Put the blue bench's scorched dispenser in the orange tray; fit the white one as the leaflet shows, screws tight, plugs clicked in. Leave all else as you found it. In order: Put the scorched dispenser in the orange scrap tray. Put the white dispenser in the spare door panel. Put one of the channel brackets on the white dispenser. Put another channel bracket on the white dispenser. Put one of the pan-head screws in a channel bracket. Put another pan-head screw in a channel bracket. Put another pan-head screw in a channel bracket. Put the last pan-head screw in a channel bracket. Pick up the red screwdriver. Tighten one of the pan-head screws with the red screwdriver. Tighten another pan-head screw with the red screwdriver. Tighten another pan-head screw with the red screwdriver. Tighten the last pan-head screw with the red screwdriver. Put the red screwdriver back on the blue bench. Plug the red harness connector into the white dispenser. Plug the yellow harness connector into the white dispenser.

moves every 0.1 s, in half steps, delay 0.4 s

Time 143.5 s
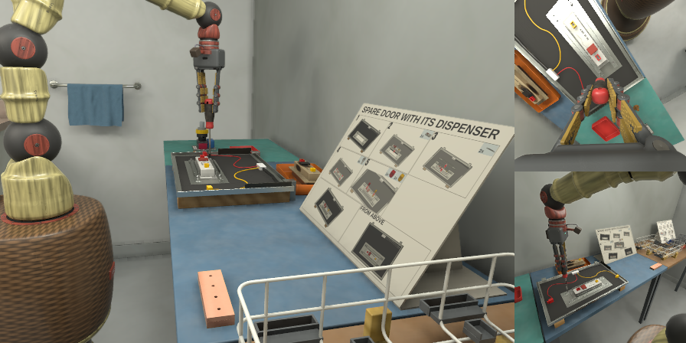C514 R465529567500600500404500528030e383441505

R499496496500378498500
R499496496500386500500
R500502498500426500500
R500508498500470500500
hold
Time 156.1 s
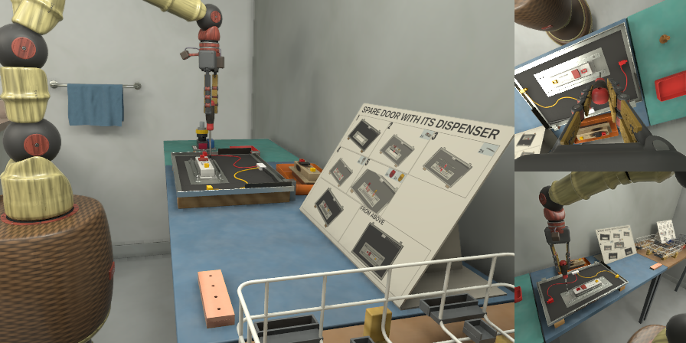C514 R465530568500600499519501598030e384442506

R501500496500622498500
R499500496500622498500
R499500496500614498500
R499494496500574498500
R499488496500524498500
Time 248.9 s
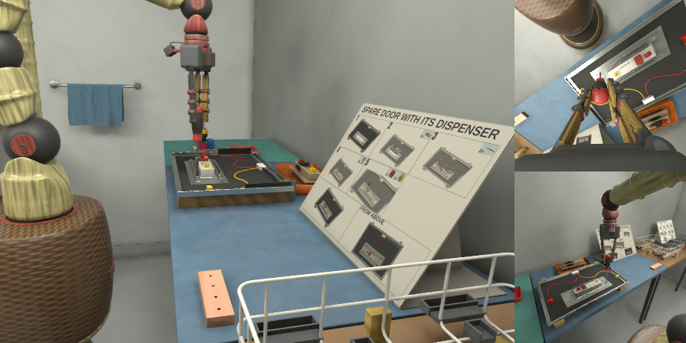C514 R463530511499600499540501592030e364439489

R499500496501624496500
R498502498500624498500
R498500498500624498500
R498500498500616498500
R498494498500576498500
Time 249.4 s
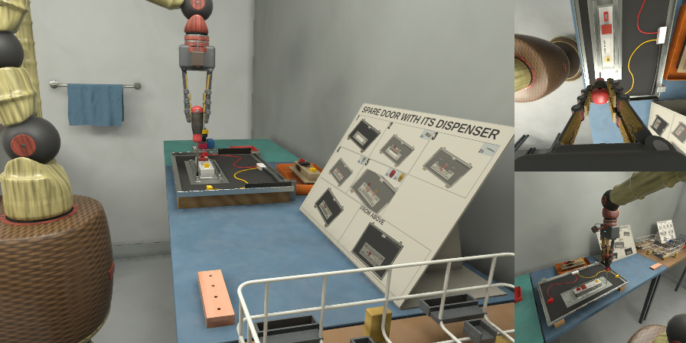C514 R463530511499600500600501509030e365439490

R498488498500524498500
R498488498500458498500
R498492498500410498500
R498496498500384500500
R498496498500380500500
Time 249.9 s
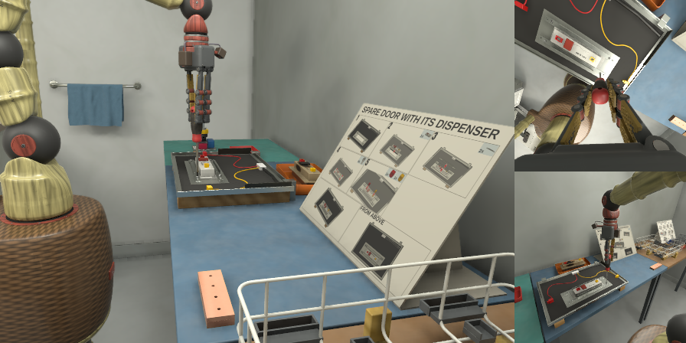C514 R463530511499600500572501430030e364439489

R498496500500380500500
R498496500500380500500
R498496500500378500500
R498496498500378500500
R496496497500378500500
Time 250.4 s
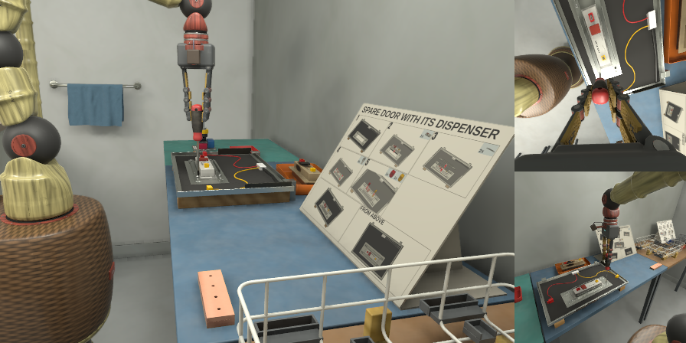C514 R464529511500600500600500507030e363439489

R496496497500380500500
R496496497500380500500
R496498497500378500500
R496498497500378500500
R496496497500378500500
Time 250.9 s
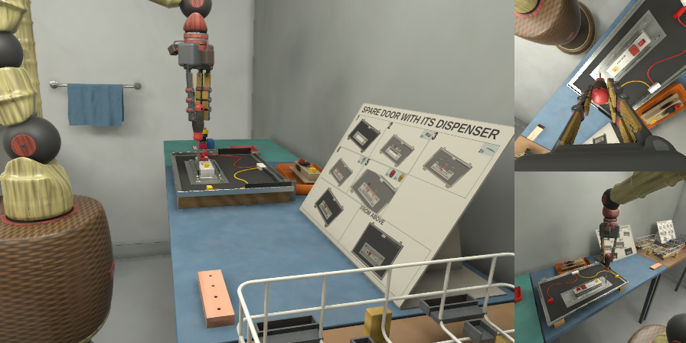C514 R463529511500600500542500591030e363438489

R498496498500380500500
R498496498500380500500
R499498496500378500500
R497496495500378498500
R497496495500378498500
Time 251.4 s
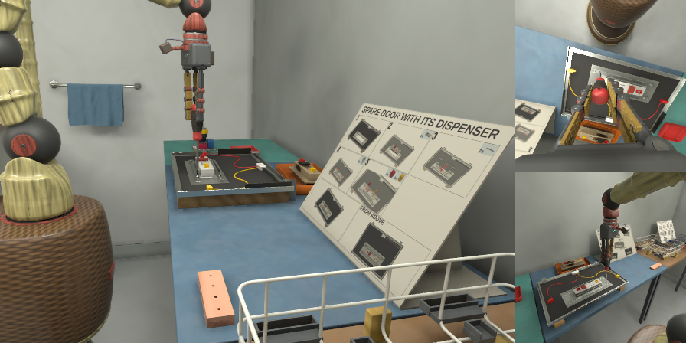C514 R463529511500600500440500580030e363438489

R496496497500380498500
R498496498500380500500
R501498496500386500500
R501504496500426500500
R498508498500478500500
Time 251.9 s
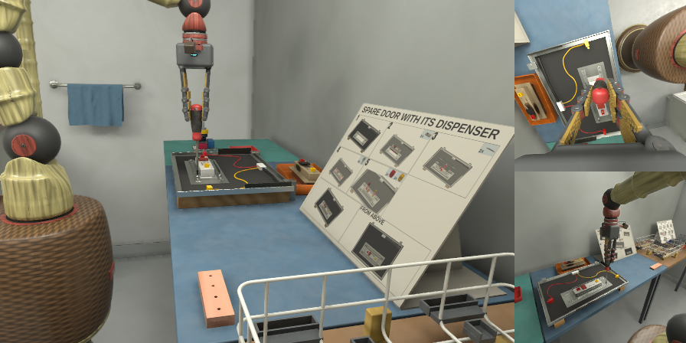C514 R463529511500600500401500486030e363438489

R496506499500542500500
R496500499500590498500
R496500499502616498500
R498500500502622500500
R500500500502622500500
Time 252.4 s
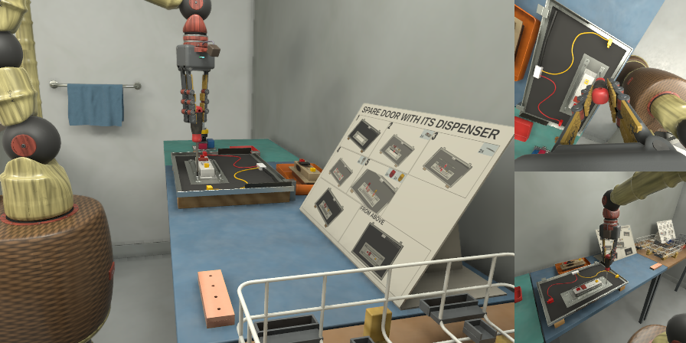C514 R463530510500600500426500433030e363439489

R500500500502622500500
R498500500502622498500
R498500500502622498500
R498500500502622498500
R500500500502624498500
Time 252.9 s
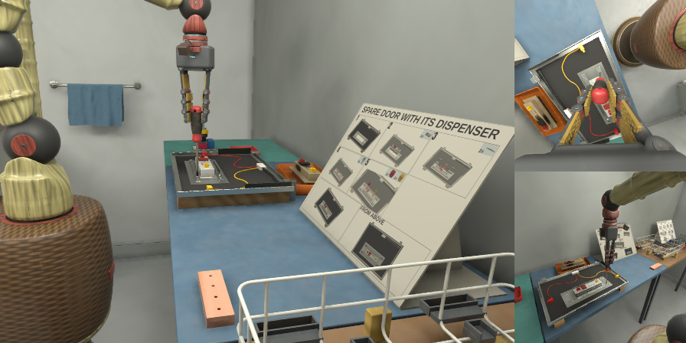C514 R463530511500600499404500526030e364439489

R500500498502624498500
R500500498502622498500
R500500498503622496500
R500500498503622496500
R500500498503622496500
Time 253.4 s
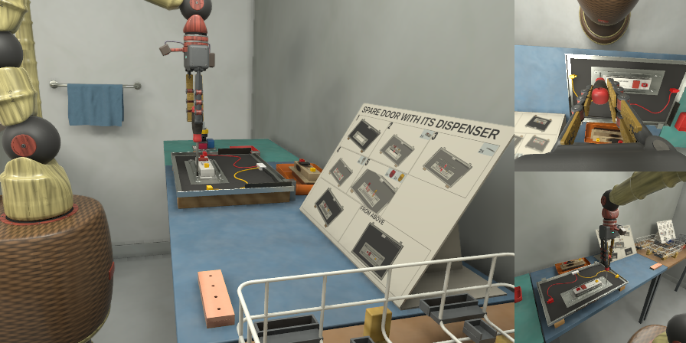C514 R463530511499600499478501597030e364439489

R500500498500622498500
R500500498500622498500
R498500498501622496500
R499500496501622496500
R499500496501624496500
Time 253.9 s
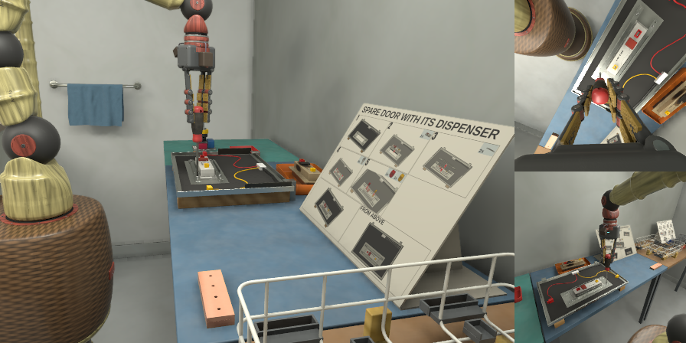C514 R463530511499600500574501567030e364439489

R499500496500624498500
R498500498500614498500
R498500498500574498500
R498500498500532498500
hold
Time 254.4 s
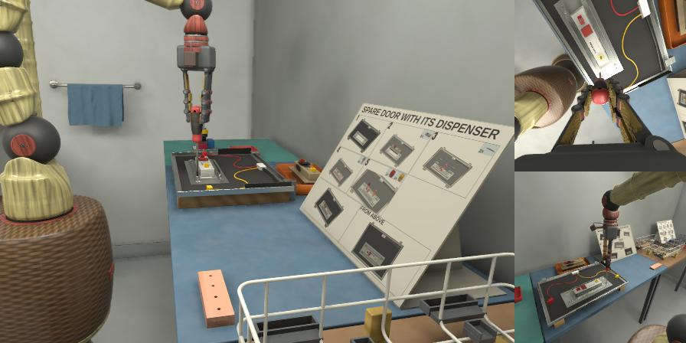C514 R463530511499600500594501466030e364439489

hold
R498494498
R498488498500492498500
R498488498500452498500
R498490498500408498500
R498496498500384500500
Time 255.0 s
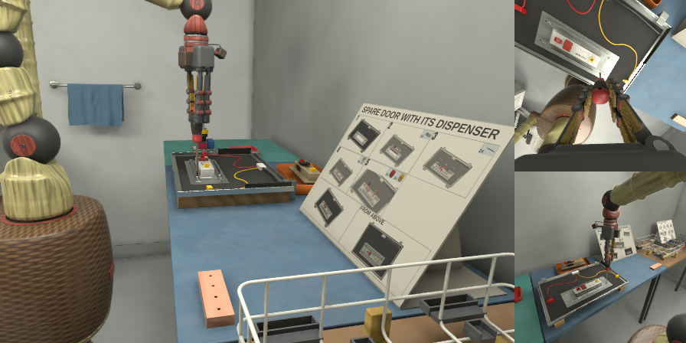C514 R463530511499600500571500429030e364439489

R498496500500380500500
R498498500500378500500
R498496500500378500500
R498496498500380500500
R498496498500380500500
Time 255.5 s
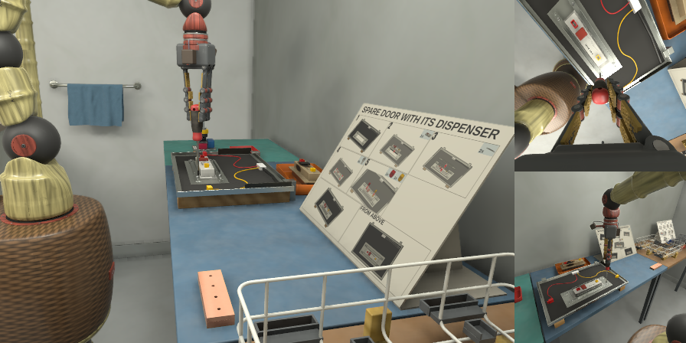C514 R463529511500600500597500475030e363438489

R496496497500378500500
R496496497500378500500
R496496497500380500500
R496496497500380500500
R496498497500378500500
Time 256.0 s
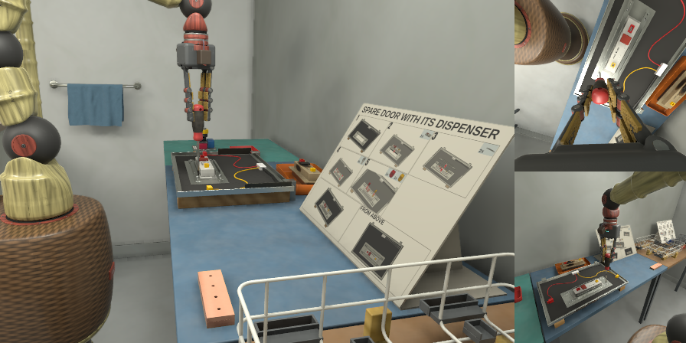C514 R463529511500600500569500573030e363438489

R498496498500378500500
R498496498500378500500
R498496498500380500500
R496498497500380498500
R497498495500378498500
